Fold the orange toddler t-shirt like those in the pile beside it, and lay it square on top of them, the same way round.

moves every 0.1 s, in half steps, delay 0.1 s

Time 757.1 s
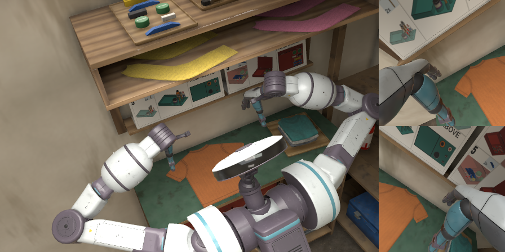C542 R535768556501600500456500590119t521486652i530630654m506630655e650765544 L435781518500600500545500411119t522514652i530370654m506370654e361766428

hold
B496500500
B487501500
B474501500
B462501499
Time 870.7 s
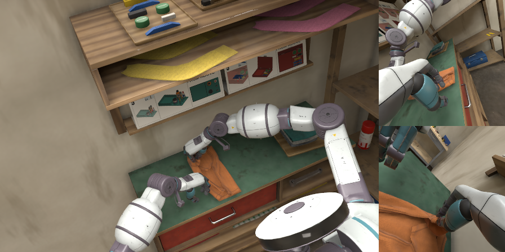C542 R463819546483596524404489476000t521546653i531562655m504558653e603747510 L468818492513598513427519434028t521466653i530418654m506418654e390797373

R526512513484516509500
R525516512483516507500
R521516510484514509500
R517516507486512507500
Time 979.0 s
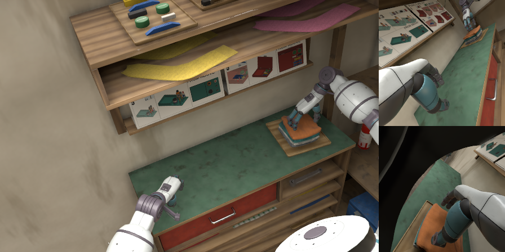C542 R595803575499600505404500472092t521502653i530614655m506615654e659769482 L443806485501592538467536413047t521475653i530409655m506408654e395786338

hold
hold
R505502487506496501500t500503500i500496500m499496500
R509502474512492504500t500507500i500493500m499493500
R513502466518490505500t500510500i500490500m500490500
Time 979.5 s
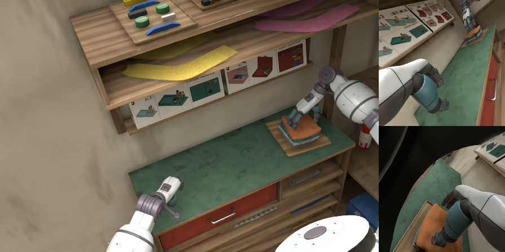C542 R595803574498600507404500471090t521502653i530613655m506614654e661769482 L443806485502592538467536413047t521475653i530409655m506408654e395786338

R512504465519490504500t500511500i500489500m500489500
R511508466521490505500t500510500i500495500m500490500
R509510467519488506500t500503500i500495500m500495500e559506462
R510510469519488506500t500502500i500497500m500497500
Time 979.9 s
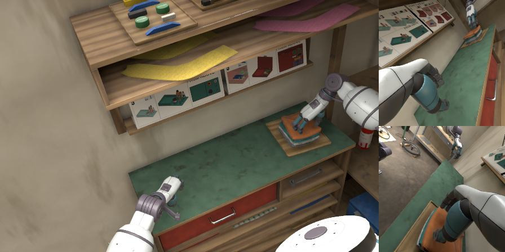C542 R597804567495598521407503464067t521514653i530601655m506602654e675772474 L444806485502592538467537413047t521475653i530409655m506408654e395786338

R511510470519488506500i500498500
R511512473518488505500t500511499i500493499m500496499
R509516477515490504500t500501500i500499500m500499500
R505518482512494504500t500506500i500496500m500498500
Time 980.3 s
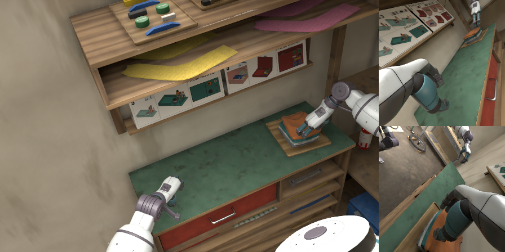C542 R600807561488593536410506456056t522520653i530596654m506597654e687774464 L444806485502592538467537413047t521475653i530409655m506408654e395786338

R504520485508496504500t500496500i500503500m500501500
R504522488i500502500m500501500
R505526489500498500500
R503528491
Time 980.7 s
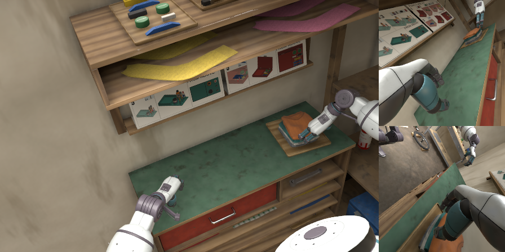C542 R600810558486590540411506454058t521519653i530597654m506598654e691775461 L443806485502592538467536413047t521475653i530409655m506408654e395786338

R502528492497500499500
R499526496497502499500
R500524500497502499500
R501522502
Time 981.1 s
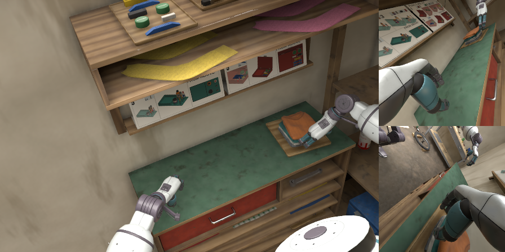C542 R600817556486591539411506454060t521518653i530598654m506598654e692777460 L443806485501592538467536413047t521475653i530409655m506408654e395786338

R501518504
R499516506
R496514508
R497514509
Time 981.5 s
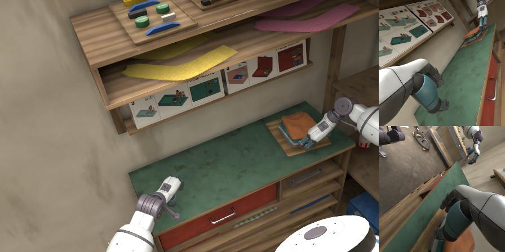C542 R601821557486591538411506454060t521518653i530598654m506598654e691778461 L444806485501592538467536413047t521475653i530409655m506408654e395786338

R497512509e493496507
R496508512
R496502512
R496502512
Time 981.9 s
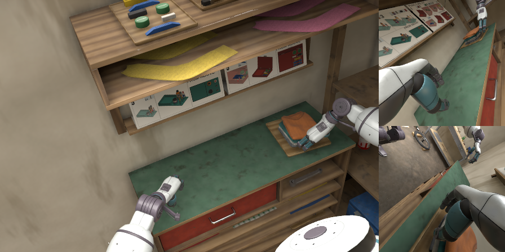C542 R600823559486591538411506454060t521518653i530598654m506598654e690778462 L443806485501592538467536413047t521475653i530409655m506408654e395786338

R498500511
R498500511
R497500509
R496500508
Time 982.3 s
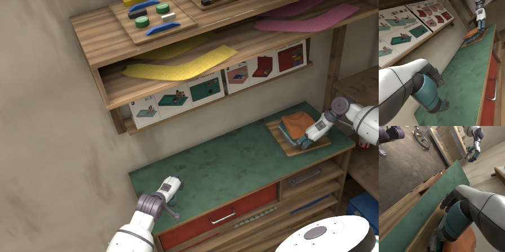C542 R599823562486591538411506454060t521518653i530598654m506598654e688778464 L443806485501592538467536413047t521475653i530409655m506408654e395786338

R497500507
R499500506
R501500504
hold
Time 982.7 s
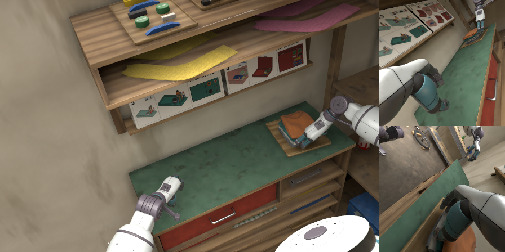C542 R599823563486591538411506454060t522518653i530598654m506598654e687778465 L443806485501592538467536413047t521475653i530409655m506408654e395786338

hold
hold
R501498494
R504498488
R507496483
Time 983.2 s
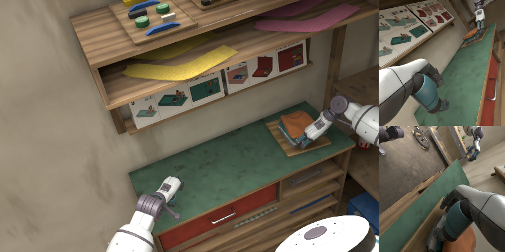C542 R599823563486591538411506454060t522518653i530598654m506598654e687778465 L443806485501592538467536413047t521475653i530409655m506408654e395786338

R507492483
R505490487
R504490492
R504486495498502501500
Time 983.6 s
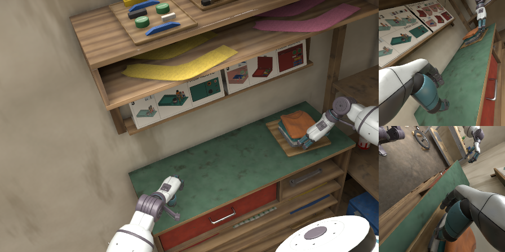C542 R600821560486591539411506454060t522518653i530598654m506598654e690778462 L444806485502592538467536413047t521475653i530409655m506408654e395786338

R502480496496502501500
R502476496496504501500
R503472498496504501500
R504470499496504501500
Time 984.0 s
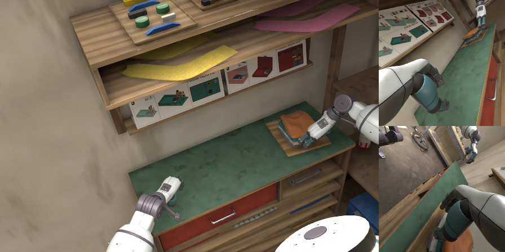C542 R601817559487592537410505456060t522518653i530598654m506598654e690777462 L443806485501592538467536413047t521475653i530409655m506408654e395786338

R504470502494506502500
R503470505493508500500e493484507
R503470508493506500500
R502470513494506502500
